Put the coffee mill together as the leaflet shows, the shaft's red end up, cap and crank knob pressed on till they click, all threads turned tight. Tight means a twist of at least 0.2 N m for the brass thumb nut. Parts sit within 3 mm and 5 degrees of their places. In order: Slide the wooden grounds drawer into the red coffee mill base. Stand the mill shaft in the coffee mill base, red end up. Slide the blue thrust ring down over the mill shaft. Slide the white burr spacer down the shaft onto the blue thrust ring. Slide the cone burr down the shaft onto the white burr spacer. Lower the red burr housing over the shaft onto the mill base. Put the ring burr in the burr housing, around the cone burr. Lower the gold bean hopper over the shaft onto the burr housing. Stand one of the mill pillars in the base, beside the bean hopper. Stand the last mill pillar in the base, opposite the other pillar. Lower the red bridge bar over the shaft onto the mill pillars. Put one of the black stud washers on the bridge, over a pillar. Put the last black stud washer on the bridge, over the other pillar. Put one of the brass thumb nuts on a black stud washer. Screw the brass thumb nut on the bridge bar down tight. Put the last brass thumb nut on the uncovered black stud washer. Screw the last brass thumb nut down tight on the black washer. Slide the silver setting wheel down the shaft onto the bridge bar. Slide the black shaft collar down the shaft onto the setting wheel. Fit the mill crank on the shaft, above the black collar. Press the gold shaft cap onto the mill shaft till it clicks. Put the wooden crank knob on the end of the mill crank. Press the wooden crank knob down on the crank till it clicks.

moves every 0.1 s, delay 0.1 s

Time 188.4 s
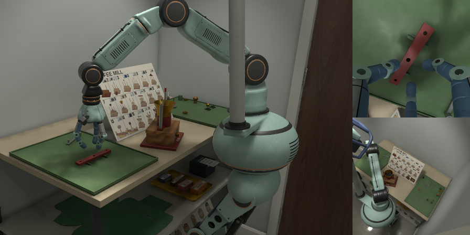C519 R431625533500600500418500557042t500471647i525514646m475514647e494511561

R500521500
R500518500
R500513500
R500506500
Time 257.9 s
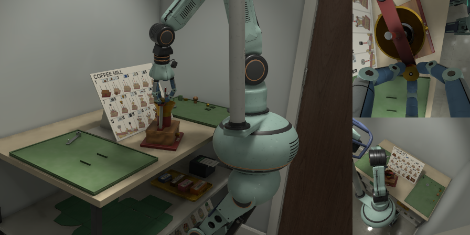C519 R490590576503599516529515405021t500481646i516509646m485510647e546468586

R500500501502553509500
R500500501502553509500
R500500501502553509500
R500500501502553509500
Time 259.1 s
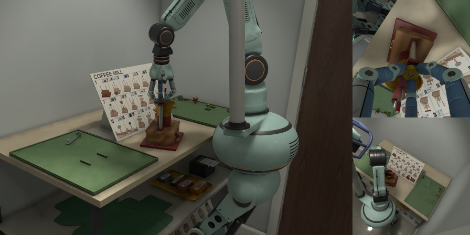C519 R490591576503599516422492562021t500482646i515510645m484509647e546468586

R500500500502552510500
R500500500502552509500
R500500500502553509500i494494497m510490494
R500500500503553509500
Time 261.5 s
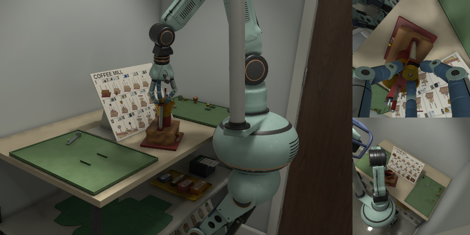C519 R489590576503599517400502505033t500476647i521512647m479512647e546468586

R500500500498448491500
R500500500498447491500
R500500500498448491500
R500500500499448491500
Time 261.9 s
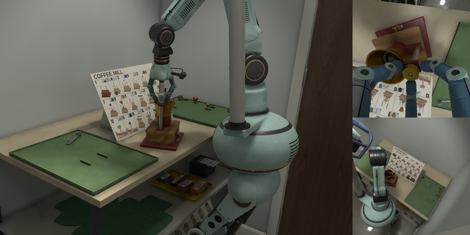C519 R489591576503599516428513432033t500475647i521512647m479512647e546468586

R500500500499447491500
R500500500498447491500
R500500500498448491500
R500500500499448491500
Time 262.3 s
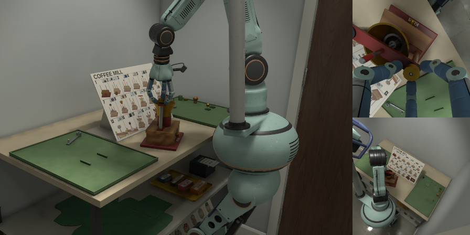C519 R489591576503599516501516401033t500475647i521512647m479512647e546468586

R500500500499448491500
R500500500498448491500
R500500500498448491500
R500500500498448491500
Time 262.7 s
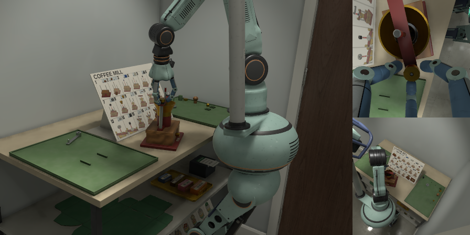C519 R489591576503599517574509433033t500475647i521512647m479512647e546468586

R500500500498448491500
R500500500498451492500
R500500500499469495500
hold
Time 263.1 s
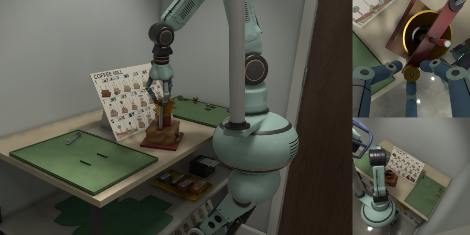C519 R489591576503599516600497500033t500475647i521512647m479512647e546468586

hold
hold
R500500500500502501500t500505500i496497500m505497500
R500500500500503501500
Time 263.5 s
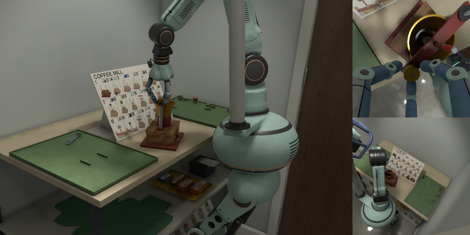C519 R489591576503599517600496503033t500476647i521512647m479512647e546468586

R500500500500504501500t500505500i495497500m505497500
R500500500500508501500t500505500i495497500m501499499
R500500500501525504500t500505500i498499500
R500500500502543507500t500502499i497499498m505497498
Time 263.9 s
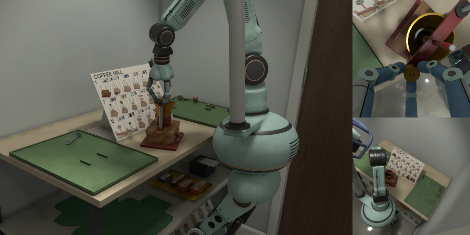C519 R489590576503599516600499490024t500481647i517509647m482510647e546468586

R501500500502552509500t500504497i492497496m509495497
R501500500502552509500t500507496i487495494m513493495
R500500500502552509500t500508496m512493494
R500500500502553509500
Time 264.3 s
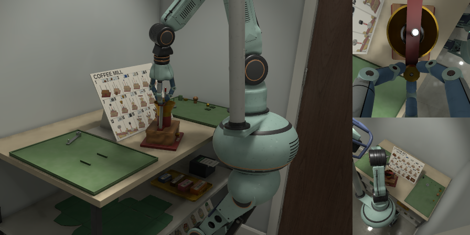C519 R490591576503599517556513418021t500482646i517507646m484510647e546468586

R500500500501552509500
R500500500501552509500i487498495m511492495
R499500500502553509500
R499500499502553509500
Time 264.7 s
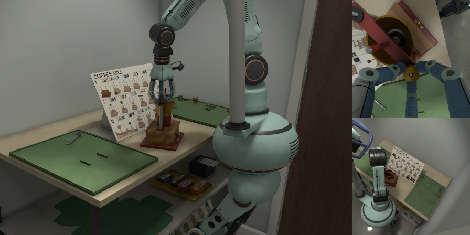C519 R490591576503599516488517402021t500482646i517507646m484510647e546468586

R499500500502552509500
R499500500502552509500
R499500500502553509500
R499500500502553509500t500509496i489499496m512492493
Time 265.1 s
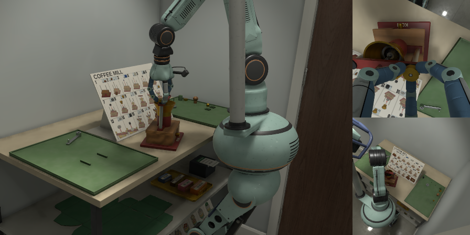C519 R490591576503599517420512441021t500482646i516507645m483509647e546468586

R499500501502553509500
R499500501502552509500
R499500501502553509500
R499500501502552509500
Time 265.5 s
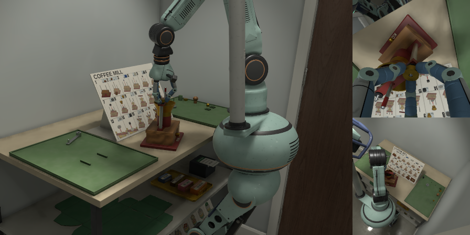C519 R490591576503599516402500518021t500482646i516508645m483509647e546468586

R500500501502552509500
R500500501502552509500
R500500501502552509500
R500501501503553509500
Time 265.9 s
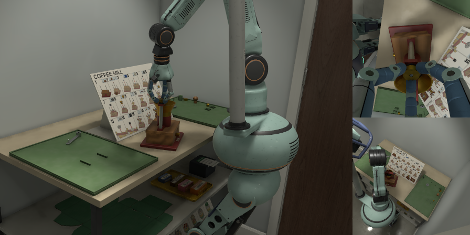C519 R490591576503599516444488582021t500483646i516508646m483509647e546468586

R500501501503553509500t500507497i488499496
R500500501502553509500
R500500501502552509500
R501501501502549508500
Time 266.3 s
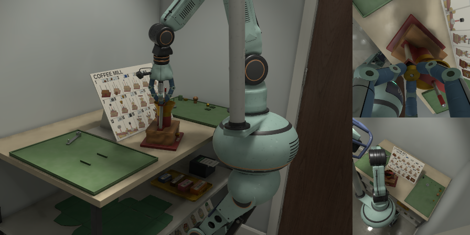C519 R489591576503599516523484596021t500483645i516509647m483510647e546468586

R501501501502530505500
R501500501501510502500
hold
hold
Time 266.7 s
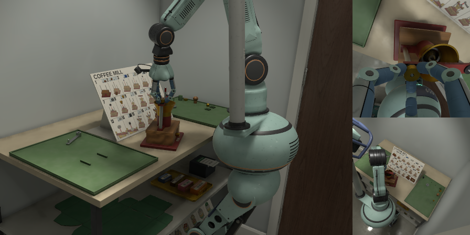C519 R489591576503599516557485581021t500483645i516509647m483510647e546468586

R501501501500497499500t500505498i490498495m509494495
R501501501500491498500t500502500i497499499m503498499
R501500500500474496500t500499500i501501500m499501500
R501500500499457493500t500497500i503502500m498502500
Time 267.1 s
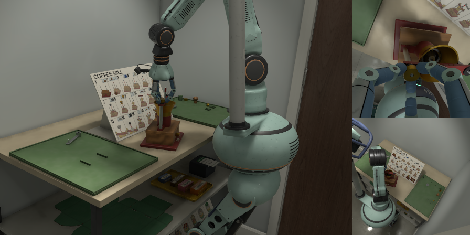C519 R489591576503599516548484587022t500482646i516510647m482509647e546468586

R501501501499450491500t500496500i504502500m497503500
R500501501499449491500
R499500500498449491500
R500500500498449491500t500499500i502501500m498501500
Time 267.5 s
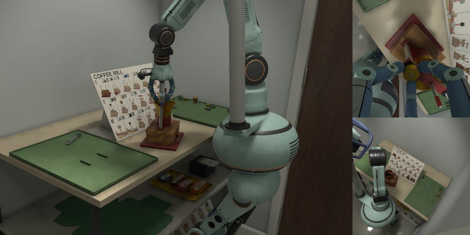C519 R490591576503599517474485595030t500478646i520512647m480512647e546468586

R500500500498450492500t500498500m499500499
R500500500498449491500
R500500500499449491500
R500500500499449491500t500499501
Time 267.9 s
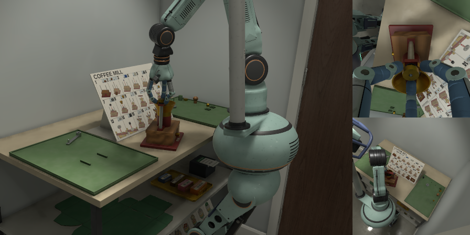C519 R490591576503599517413494549033t500476646i521512647m479512646e546468585

R500500500498449491500
R500500500498449491500
R500500500498449491500
R500500500498450491500
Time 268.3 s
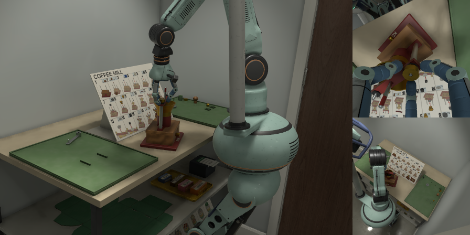C519 R490591576503599517404507474034t500475647i521512647m479512646e546468586

R500500500498449491500
R500500500498449492500
R500500500498449492500
R500500500499449491500
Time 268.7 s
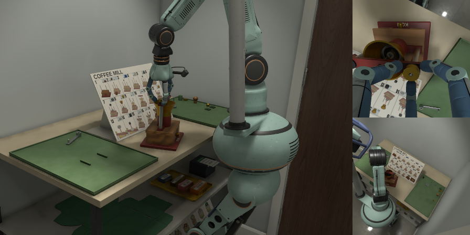C519 R490591576503599516450516415034t500475647i521512647m479512646e546468586

R500500500499449491500
R500500500498450492500
R500500500498450492500
R500500500499449491500
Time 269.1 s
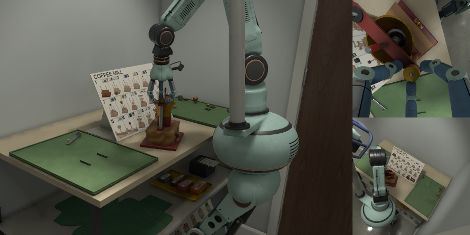C519 R490591576503599516526515405034t500475647i521512647m479512646e546468586

R500500500499449491500
R500500500498450491500
R500500500498449491500
R500500500498449492500
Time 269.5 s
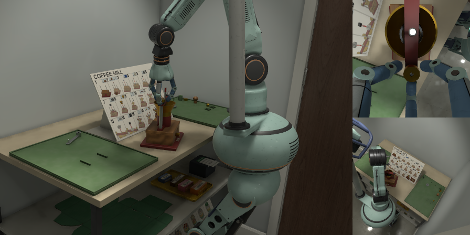C519 R490591576503599517587505451034t500475647i521512647m479512646e545469585

R500500500498449492500
R500500500498453492500
R500500500499470495500
hold
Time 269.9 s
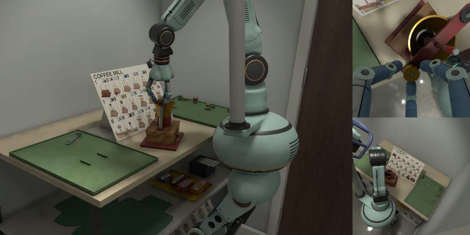C519 R490591576503599516598494520034t500475647i521512647m479512646e546468586

hold
hold
R500500500500502500500t500506500i495497500m504498501
R500500500500503500500m504498501
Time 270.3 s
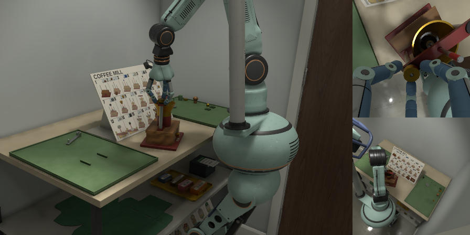C519 R490591576503599517597493523033t500476647i521512647m479512646e546468586

R500500500500504501500t500506500i495497500m504498500
R500500500500508502500t500506499i495497499m506497499
R500500500501524504500t500501499i499499499m506497499
R500500500502541507500t500505498i493496497m506496497
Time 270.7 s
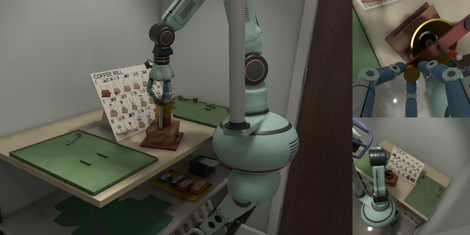C519 R490591576503599516599496511023t500482647i518510648m483511647e546468586

R500500500502549508500t500513493i482491490m516489490
R500500500501550508500t500522489i473486483m524483483
R499500500501550509500t500523487i472485481m525482482
R499499500502550509500
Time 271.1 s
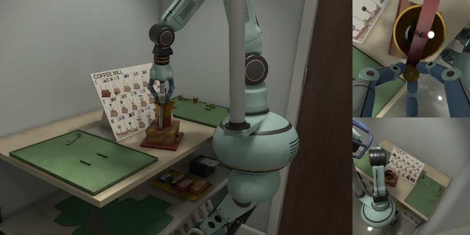C519 R490591576503599516581507441020t500483646i515509646m486511646e546468586

R500499500502549508500m523481483
R499499500502549508500
R499499500502550509500
R499499500502550509500
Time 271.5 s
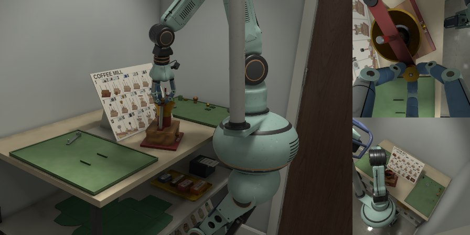C519 R490591576503599516517516403019t500482646i515509646m486511646e546468585

R499499500502550509500
R499499500502549508500i475485484m523481483
R499499500502550509500
R499499501502550509500
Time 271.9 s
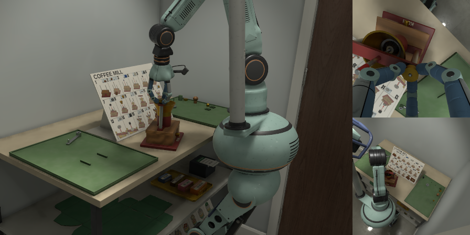C519 R490591576503599516444515419019t500482647i514509645m486510646e546469585

R500499501502550509500
R500499501502550509500t500524487i477485485m522480483
R500499501502550508500
R500499501502551508500
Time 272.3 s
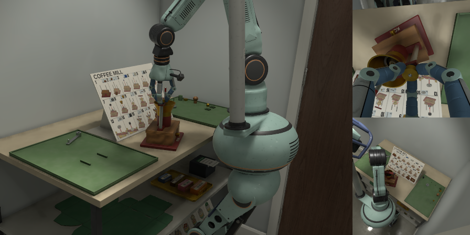C519 R489591576503599516402506481019t500482647i514509645m485510646e546468586

R500499500502550508500
R500499500502550509500
R500499500503550509500t500522488i479486487m519480483
R500499500503550509500t500524487i476485485m521478481
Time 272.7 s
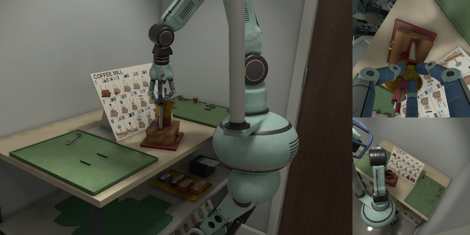C519 R489591576503599516416494555019t500482647i515508645m486511646e546468586

R500500500502550509500m521477481
R500500500502547508500i475487484m520476481
R500500500501529505500i474488484m519475481
hold
